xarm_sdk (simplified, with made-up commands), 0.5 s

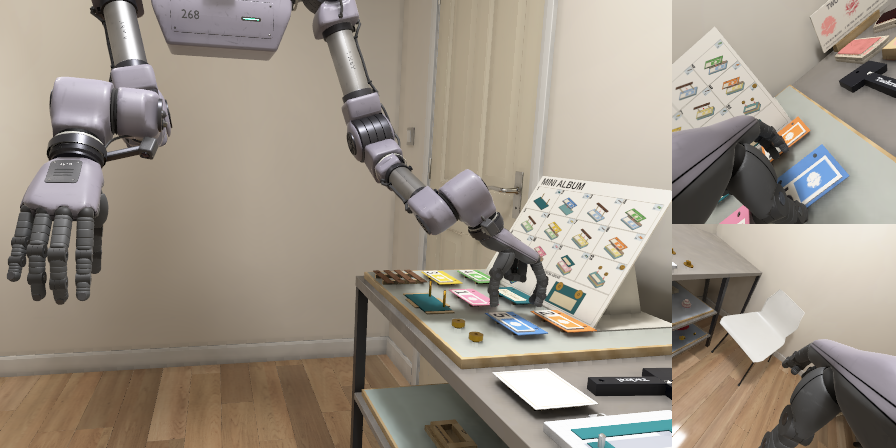R 607 -172 992, 0 0 -100, 100 0 0, 96, tips 15 -12 123, 26 105 124, 5 106 125, -16 106 122, -40 102 103. L 398 526 874, 0 1 -100, -5 -100 -1, 68, tips 15 -5 125, 24 -89 126, 5 -88 125, -11 -40 66, -27 -38 60. Base. Camera 1258 -31 1154, -96 23 -15, 23 97 3
right.set_servo_cartesian([606.7, -172.2, 991.6, 180.0, 0.0, 90.0])
right.set_gripper_position(850)
right.move_thumb(15.0, -12.0, 123.1)
right.move_index(25.9, 105.4, 124.4)
right.move_middle(5.0, 106.3, 125.3)
right.move_ring(-16.1, 106.2, 121.7)
right.move_little(-39.7, 102.0, 103.2)
left.set_servo_cartesian([398.0, 525.8, 874.1, -179.4, 0.0, -3.0])
left.set_gripper_position(602)
left.move_thumb(15.2, -5.4, 124.7)
left.move_index(24.3, -88.7, 125.7)
left.move_middle(5.0, -88.1, 125.1)
left.move_ring(-11.3, -40.1, 66.0)
left.move_little(-27.0, -37.6, 59.6)
base.move(0.0, 0.0, 0.0)

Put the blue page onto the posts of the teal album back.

right.set_servo_cartesian([606.5, -172.1, 991.5, 180.0, 0.0, 90.0])
left.set_servo_cartesian([397.1, 525.4, 870.1, -179.4, 0.0, -1.0])
left.set_gripper_position(606)
left.move_thumb(15.3, -4.8, 124.7)
left.move_index(24.5, -89.6, 125.7)
left.move_middle(5.0, -88.4, 125.7)
left.move_ring(-11.3, -40.8, 66.1)
left.move_little(-27.0, -38.4, 59.6)
base.move(0.1, -0.1, 0.0)
